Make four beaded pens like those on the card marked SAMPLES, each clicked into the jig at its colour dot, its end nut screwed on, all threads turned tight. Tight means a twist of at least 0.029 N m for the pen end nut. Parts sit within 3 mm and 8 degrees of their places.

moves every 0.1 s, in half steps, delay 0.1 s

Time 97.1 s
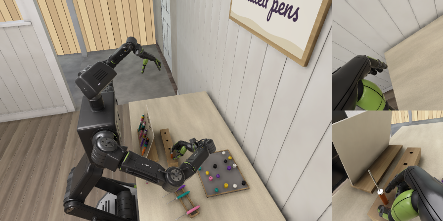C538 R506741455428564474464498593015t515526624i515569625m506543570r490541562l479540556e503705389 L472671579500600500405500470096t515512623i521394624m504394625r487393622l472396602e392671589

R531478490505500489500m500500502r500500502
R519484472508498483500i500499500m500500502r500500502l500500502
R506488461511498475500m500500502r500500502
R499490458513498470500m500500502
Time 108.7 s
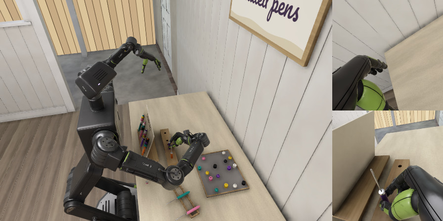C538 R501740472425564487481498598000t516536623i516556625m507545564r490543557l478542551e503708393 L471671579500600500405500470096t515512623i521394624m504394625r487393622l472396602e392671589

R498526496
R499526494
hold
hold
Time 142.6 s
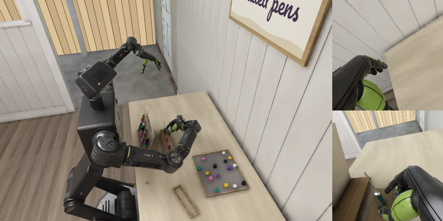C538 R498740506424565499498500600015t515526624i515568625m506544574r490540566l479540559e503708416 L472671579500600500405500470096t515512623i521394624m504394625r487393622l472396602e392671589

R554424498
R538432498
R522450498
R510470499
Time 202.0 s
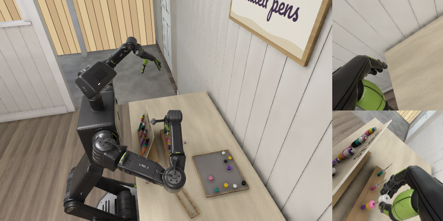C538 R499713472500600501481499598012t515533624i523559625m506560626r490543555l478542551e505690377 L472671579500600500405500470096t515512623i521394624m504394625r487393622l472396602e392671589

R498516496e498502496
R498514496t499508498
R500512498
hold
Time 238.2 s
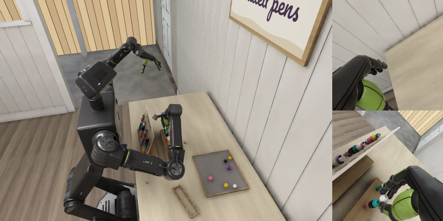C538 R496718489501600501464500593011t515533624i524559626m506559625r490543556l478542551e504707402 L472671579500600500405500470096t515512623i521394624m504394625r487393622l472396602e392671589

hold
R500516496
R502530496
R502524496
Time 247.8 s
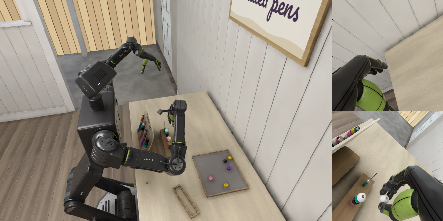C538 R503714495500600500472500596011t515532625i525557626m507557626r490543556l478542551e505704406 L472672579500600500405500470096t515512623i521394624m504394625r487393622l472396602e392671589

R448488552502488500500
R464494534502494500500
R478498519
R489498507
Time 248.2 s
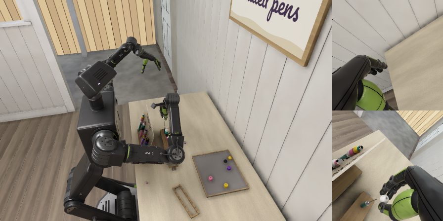C538 R493712506501600501464500593011t515532625i525557626m507557626r490543556l478542551e505701418 L472672579500600500405500470096t515512623i521394624m504394625r487393622l472396602e392671589

R496498500
hold
hold
R498510496
R497522494
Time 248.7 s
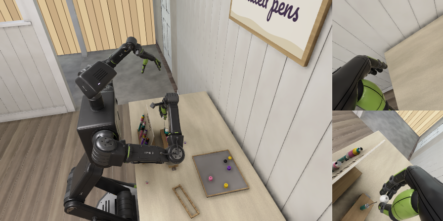C538 R492712507501600501464499593011t515532625i525557626m507557626r490543556l478542551e505702419 L472671579500600500405500470096t515512623i521394624m504394625r487393622l472396602e392671589

R498522496
R498518496t502511497m499494497
R500514498
R500512498
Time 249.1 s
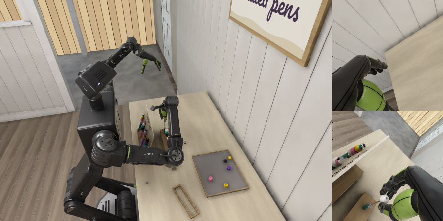C538 R492717506501600501464499593011t515532625i525557626m506557626r490543556l478542551e504705418 L472671579500600500405500470096t515512623i521394624m504394625r487393622l472396602e392671589

hold
R498500496
hold
hold
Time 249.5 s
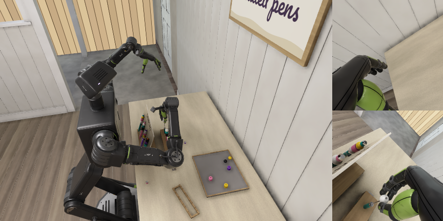C538 R492718506501600501464499593010t516532625i525557626m506556625r490543556l478542551e504705418 L472671579500600500405500470096t515512623i521394624m504394625r487393622l472396602e392671589

R498514498
R498530498
R500544498
R500548498
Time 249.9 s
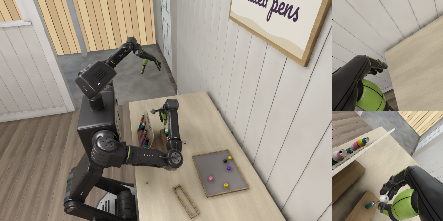C538 R492723506501600501464499593010t516532625i525557626m506556625r490543556l478542551e503707417 L472671579500600500405500470096t515512623i521394624m504394625r487393622l472396602e392671589

R498544498498500500500
R498532498
R498516498
hold
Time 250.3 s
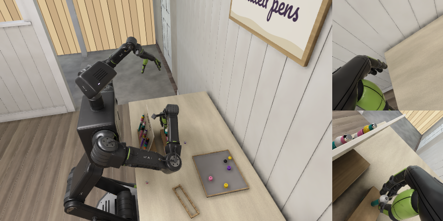C538 R492732506500600500464500593010t516532625i525557626m506556625r490543556l478542551e501712415 L472671579500600500405500470096t515512623i521394624m504394625r487393622l472396602e392671589

hold
Rt500511497m500496498
Rt500508498i498495499m500497499
Rt500503500i499498500m500499500
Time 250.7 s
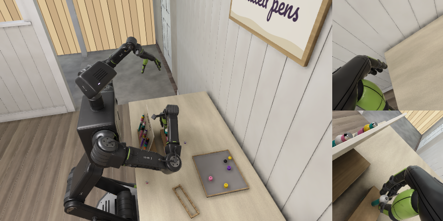C538 R492732506500600500464500593010t516532625i525557626m506556625r490543556l478542551e501712415 L472671579500600500405500470096t515512623i521394624m504394625r487393622l472396602e392671589

R500496498t500499500i500501500m500501500
Rt500497500i501503500m500503500
Rt500495499i500505499m500505499
Rt500491499i501512499m500513499r500498504l501498502
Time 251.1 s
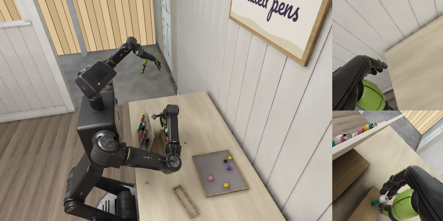C538 R493732506500600500464500593015t515529625i525560626m506559625r490543556l478542551e501712415 L472671579500600500405500470096t515512623i521394624m504394625r487393622l472396602e392671589

Rt500495500i499509500m500510500r500499504l500499503
R498496496t500498500i499506500r500498507l501498506
R498488496l500499503
R498476498r500500504
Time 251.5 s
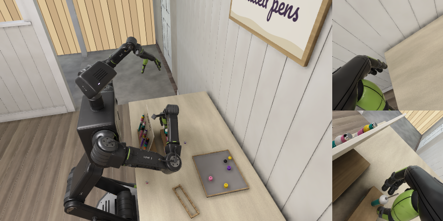C538 R492731506500600500464500593031t515524625i524569626m506569625r490541561l479540555e501712415 L472671579500600500405500470096t515512623i521394624m504394625r487393622l472396602e392671589

R498454498r500500502l500499503
R500434498r500500502
R503430494
R508436485r500500502l500500502
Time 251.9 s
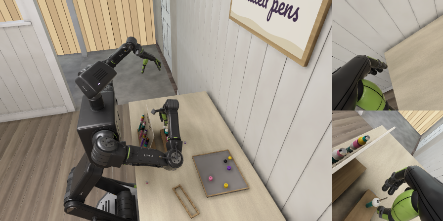C538 R493721506500600500464500593030t515524624i524569625m506569625r490541565l478539558e503707417 L472671579500600500405500470096t515512623i521394624m504394625r487393622l472396602e392671589

R524452463
R541468439
R553482419
R559490413
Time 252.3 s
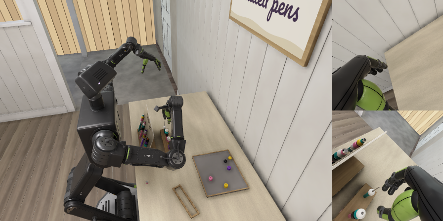C538 R499712497501600500464500593030t515524624i524569625m506569625r490541566l478539560e506702412 L472672579500600500405500470096t515512623i521394624m504394625r487393622l472396602e392671589

R561498413500500500500
R561502413e495504436
R559506413e491506441
R559512413e487508441
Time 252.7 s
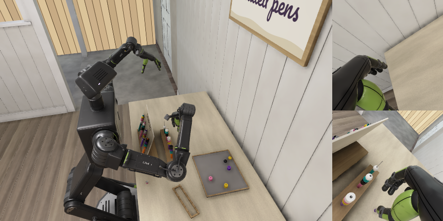C538 R513712478501600501464499593030t515524624i524569625m506569625r490541566l478539560e506702397 L472672579500600500405500470096t515512623i521394624m504394625r487393622l472396602e392671589

R559518413
R559522413
R557526415
R555532417
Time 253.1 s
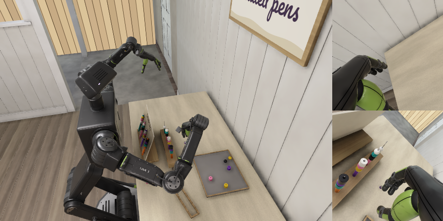C538 R526716460501600501464499593030t515524624i524569625m506569625r490541566l478539560e503703384 L472671579500600500405500470096t515512623i521394624m504394625r487393622l472396602e392671589

R555536419
R555540419
R553544419500500498500
R551546422
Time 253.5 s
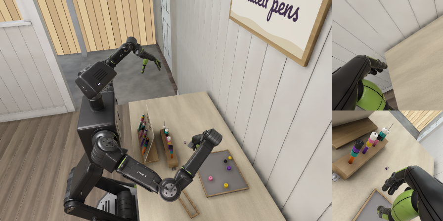C538 R539725443501600501464499593030t515524624i524569625m506569625r490541566l478539560e500704376 L472671579500600500405500470096t515512623i521394624m504394625r487393622l472396602e392671589

R552550424
R550552426
R541552437
R531548452
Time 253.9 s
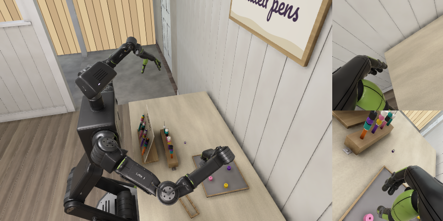C538 R551736427501600501464499593030t515524624i524569625m506569625r490541566l478539560e498704372 L472671579500600500405500470096t515512623i521394624m504394625r487393622l472396602e392671589

R517538472
R506524485
R501510494
R500502498
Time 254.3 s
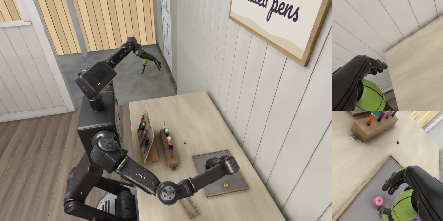C538 R554744422501600501464500593030t515524624i524569625m506569625r490541566l478539560e498705373 L472671579500600500405500470096t515512623i521394624m504394625r487393622l472396602e392671589

hold
hold
R496504500
R496512500
R496522498
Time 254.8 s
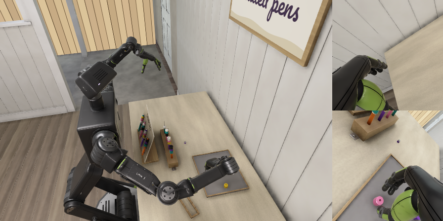C538 R554745422501600501464500593030t515524624i524569625m506569625r490541566l478539560e498705373 L472671579500600500405500470096t515512623i521394624m504394625r487393622l472396602e392671589

R498526498
R498522498
R498516498
R498508498
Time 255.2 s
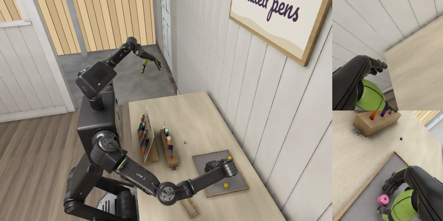C538 R554750422501600501464500593030t515524624i524569625m506569625r490541566l478539560e497707373 L472671579500600500405500470096t515512623i521394624m504394625r487393622l472396602e392671589

hold
hold
Rt500505500i500495500m500495500
hold
Rt500505500i500495500m500495500
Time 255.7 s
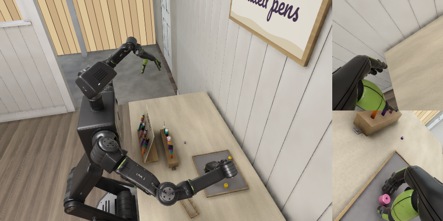C538 R554751422501600501464500593026t515526625i524567626m506567625r490541566l478539560e497707373 L472671579500600500405500470096t515512623i521394624m504394625r487393622l472396602e392671589

Rt499505500i500494500m500495500
Ri500495500m500495500
Rt500504500i500494500m500495500
Rt500505500i500494500m500495500
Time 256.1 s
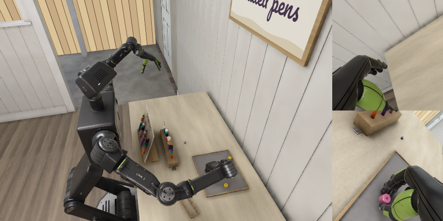C538 R554751422501600501464500593015t515531625i524560626m506561626r490541566l478539560e497707373 L472671579500600500405500470096t515512623i521394624m504394625r487393622l472396602e392671589

Rt500500499i500494500m501500500
Rt500505499i500498499m500498499l501500499
R500500498t501509497i499497498m500496498r500500497l501501498
R500498498t501509498i499499499l501500497
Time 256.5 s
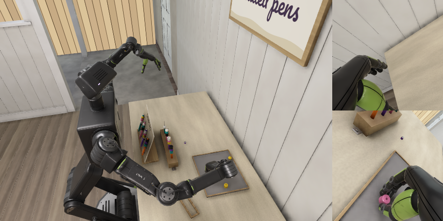C538 R554751422501600501464500593013t514531625i524557626m506560626r490541566l479539559e497707373 L472671579500600500405500470096t515512623i521394624m504394625r487393622l472396602e392671589

R498488500i499497499
R496474500r500500497l500500498
R493460505l500500498
R488452515500500502500
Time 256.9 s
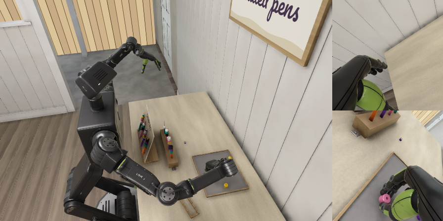C538 R554747423502600501464500593012t515532624i524558626m506560626r490541562l479539556e497706373 L472671579500600500405500470096t515512623i521394624m504394625r487393622l472396602e392671589

R472450537t501508498r500500497l500501498
R454452560m500495498l500501498e496510502
R442456575
R439458583t502509498i499496498r500501498l500501498
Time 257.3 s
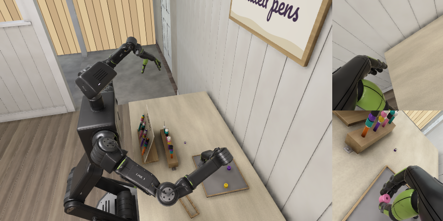C538 R547737432501600501464500593012t515533624i524558626m506560626r490541559l479540554e497706372 L472671579500600500405500470096t515512623i521394624m504394625r487393622l472396602e392671589

R439462583i499495499
R437462586t502510498r499501498l500501498
R437466584i499495499
R437466586t501510497i499495498r499501498
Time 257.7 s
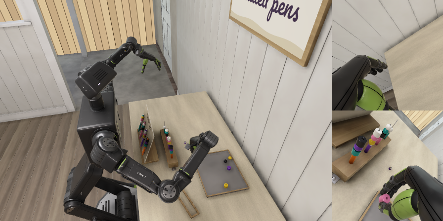C538 R533729451501600500464500593012t515533625i524558626m506560626r490542558l478541552e498708376 L472671579500600500405500470096t515512623i521394624m504394625r487393622l472396602e392671589

R437466584
R435466584
R437468584
R437468584
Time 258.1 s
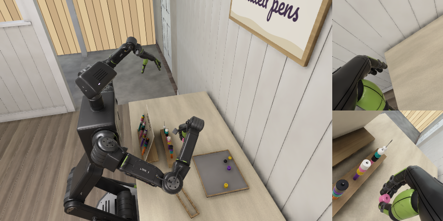C538 R519722470501600500464500593011t515533625i524558626m506560626r490542556l478541551e501707386 L472671579500600500405500470096t515512623i521394624m504394625r487393622l472396602e392671589

R437468584
R435470586e511496577
R435470586
R437470584
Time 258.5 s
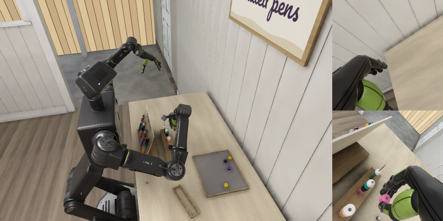C538 R505716489500600500464500593011t515533625i524558626m506560626r490542556l478541551e505706401 L472672579500600500405500470096t515512623i521394624m504394625r487393622l472396602e392671589

R444476573
R451482562
R467490542
R479496525
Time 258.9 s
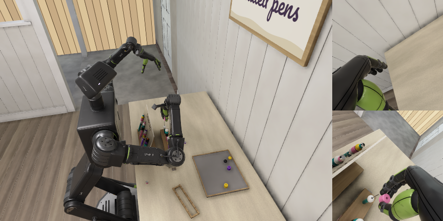C538 R494712504500600500464500593011t515533625i524558626m506560626r490542556l478541551e505703417 L472672579500600500405500470096t515512623i521394624m504394625r487393622l472396602e392671589

R489498509
R496498500
hold
hold
R500510496
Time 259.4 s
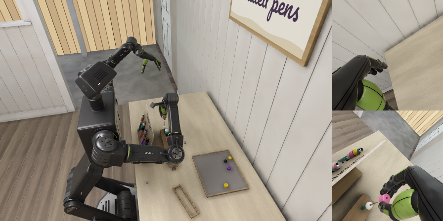C538 R492712506500600501464500593011t515533625i524558626m506560626r490542556l478541551e505702420 L472671579500600500405500470096t515512623i521394624m504394625r487393622l472396602e392671589

R497520494
R497520494
R500516496
R500514498
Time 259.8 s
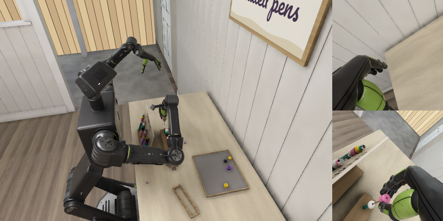C538 R492716506500600501464499593011t515533625i524558626m506560626r490542556l478541551e504705418 L472671579500600500405500470096t515512623i521394624m504394625r487393622l472396602e392671589

R498512498
R498506498
hold
hold
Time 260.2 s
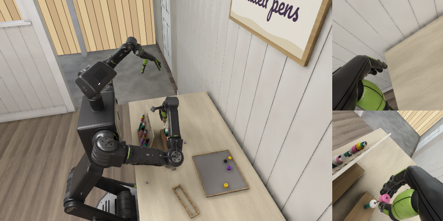C538 R492718506500600501464500593011t515533625i524558626m506560626r490542556l478541551e503706418 L472671579500600500405500470096t515512623i521394624m504394625r487393622l472396602e392671589

R498518496
R498538496
R500542496
R500532498
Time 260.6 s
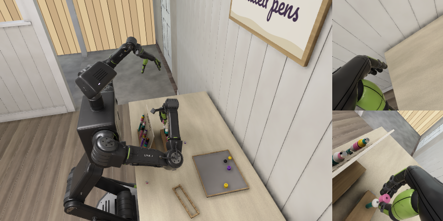C538 R492724506500600501464500593011t515533625i524558626m506560626r490542556l478541551e502709416 L472671579500600500405500470096t515512623i521394624m504394625r487393622l472396602e392671589

R498518498
hold
hold
hold
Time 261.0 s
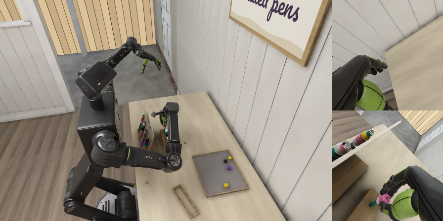C538 R492727506500600501464500593011t515533625i524558626m506560626r490542556l478541551e501711416 L472671579500600500405500470096t515512623i521394624m504394625r487393622l472396602e392671589

Rt500505499i499497499m500497499
R500496498t499500500i500499500m500499500
Rt500498500i500502500m500502500
R498496498t500496500i500505500m500504500
Rt501492499i500512499m500510499r500499502l500499502
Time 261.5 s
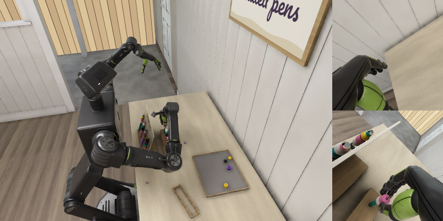C538 R492727506500600501464500593015t515531625i524559626m506561626r490542556l478541551e502711416 L472671579500600500405500470096t515512623i521394624m504394625r487393622l472396602e392671589

Rr500499504l500499504
Rt500496500i500506500m500505500l500499503
R498488498r500499506l501499505
R498476498m500499500
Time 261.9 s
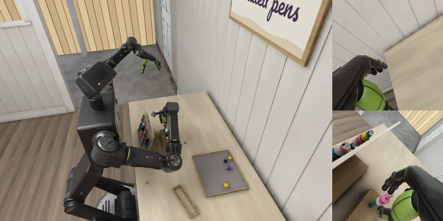C538 R492726506500600501464500593031t515524624i524570625m506570626r490541561l478540555e502710416 L472671579500600500405500470096t515512623i521394624m504394625r487393622l472396602e392671589

R500460496r500499505l501499504
R502448496r500500502
R511450491r500500502
R528466483500502500500
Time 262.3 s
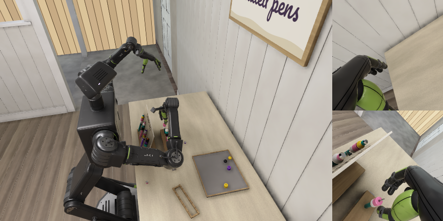C538 R493718506500600501464499593030t515524625i524569626m506569625r490540565l479539559e503706417 L472671579500600500405500470096t515512623i521394624m504394625r487393622l472396602e392671589

R553482468500510500500
R574492457500518500500
R585500450500524500500
R589506448500528500500
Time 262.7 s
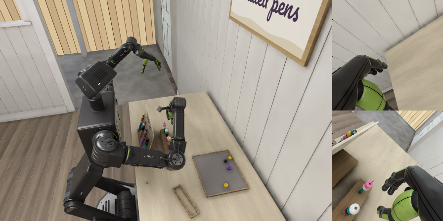C538 R506715499500600501473499596030t515524625i524569626m506569625r490540566l479539559e505703412 L472671579500600500405500470096t515512623i521394624m504394625r487393622l472396602e392671589

R589510448500530500500
R589512450500530498500
R589512450500530498500
R589514450500530498500
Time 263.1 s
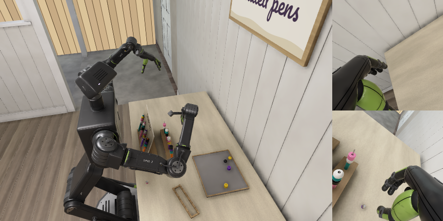C538 R526717489501600501495499600030t515524625i524569626m506569625r490540566l479539559e506703402 L472671579500600500405500470096t515512623i521394624m504394625r487393622l472396602e392671589

R591514449500532498500
R589516448500532500500
R589516448500530500500
R587518450500530498500
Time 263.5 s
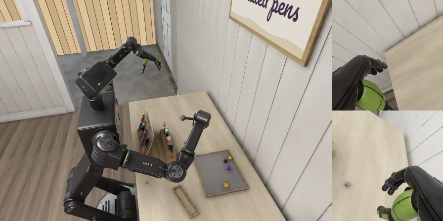C538 R546721478500600501518499598030t515524625i524569626m506569625r490540566l479539559e506702396 L472671579500600500405500470096t515512623i521394624m504394625r487393622l472396602e392671589

R587520450500532498500
R587524450500532498500
R587526450500530498500
R585530452502530498500
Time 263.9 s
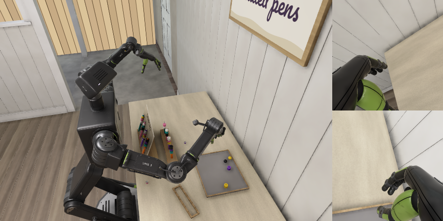C538 R568727467500600500543499590030t515524625i524569626m506569625r490540566l479539559e506700395 L472671579500600500405500470096t515512623i521394624m504394625r487393622l472396602e392671589

R581538455500530498500
R575546455500528498500
R560550465500520498500
R541550475500512498500
